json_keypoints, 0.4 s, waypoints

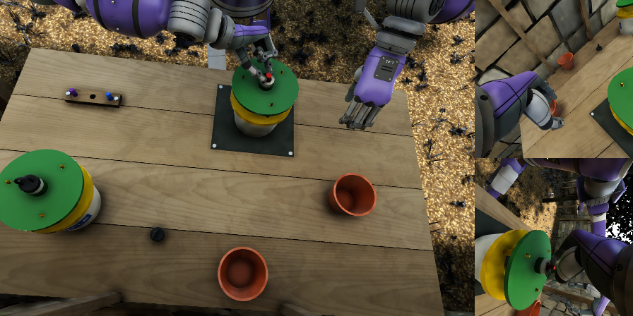R 384 -55 210, 57 49 -66, -68 73 -3, 6, tips 15 31 124, 16 58 125, 7 45 66, -10 41 59. L 519 89 241, 0 0 -100, -90 44 0, 44, tips 15 -17 124, 21 -76 125, 4 -76 125, -12 -77 122. Base. Camera 781 -251 751, -34 15 -93, 19 98 9
{"right": {"points": [315.5, -114.0, 288.9, 392.3, -64.2, 210.2, 374.8, -45.2, 209.4], "thumb": [15.2, 30.6, 124.1], "index": [16.0, 58.0, 125.4], "middle": [6.8, 44.6, 66.5], "ring": [-9.8, 41.5, 59.2]}, "left": {"points": [519.1, 89.8, 360.7, 490.9, 103.5, 240.6, 547.9, 75.4, 240.9], "thumb": [14.6, -17.2, 124.4], "index": [20.6, -75.9, 125.5], "middle": [4.5, -75.7, 125.2], "ring": [-12.4, -76.8, 121.8]}, "base": [0.0, 0.0, 0.000]}

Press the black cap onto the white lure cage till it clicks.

{"right": {"points": [315.5, -114.0, 296.9, 396.2, -68.4, 218.4, 370.9, -41.0, 217.2], "thumb": [15.2, 24.5, 124.2], "index": [14.8, 68.9, 125.4], "middle": [6.9, 43.6, 70.7], "ring": [-9.8, 40.5, 64.4]}, "left": {"points": [519.1, 89.8, 360.7, 490.8, 103.5, 240.6, 548.1, 75.3, 240.8], "thumb": [14.6, -17.3, 124.4], "middle": [4.5, -75.8, 125.2], "ring": [-12.3, -76.4, 121.8]}, "base": [-0.1, -0.1, 0.000]}
